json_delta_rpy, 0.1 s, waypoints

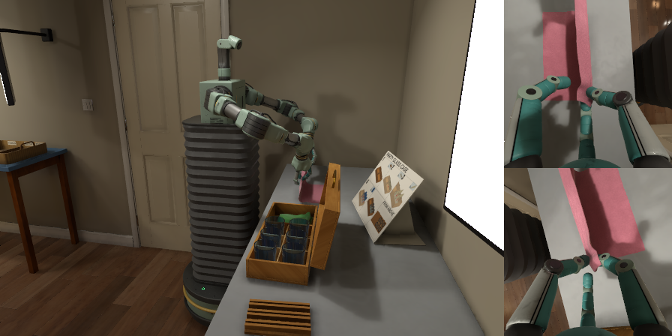R 450 -157 124, -6 51 -86, 63 -65 -43, 17, tips 0 -5 144, 7 7 145, -29 17 147. L 450 80 123, -6 -55 -83, -87 -39 32, 19, tips 0 5 144, 33 -19 147, -6 -8 144. Base. Camera 572 -1774 670, -21 93 -29, 98 22 -1

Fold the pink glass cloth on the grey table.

{"right": {"position": {"x": 37.2, "y": -0.2, "z": -23.0}, "rotation": {"roll": -1.2, "pitch": 1.8, "yaw": 0.6}, "grip": 0.02, "thumb": {"thumb_x": 0.0, "thumb_y": 7.9, "thumb_z": -3.9}, "index": {"index_x": -8.8, "index_y": -8.3, "index_z": -6.0}, "middle": {"middle_x": -0.2, "middle_y": 0.2, "middle_z": 0.1}}, "left": {"position": {"x": 36.4, "y": 0.3, "z": -23.1}, "rotation": {"roll": 1.1, "pitch": 1.2, "yaw": -1.2}, "grip": 0.03, "thumb": {"thumb_x": 0.0, "thumb_y": -7.2, "thumb_z": -4.1}, "index": {"index_x": -0.5, "index_y": 0.7, "index_z": -0.1}, "middle": {"middle_x": 8.0, "middle_y": 8.6, "middle_z": -5.7}}, "base": {"forward": 0.0, "left": -0.1, "turn_left": 0.0}}
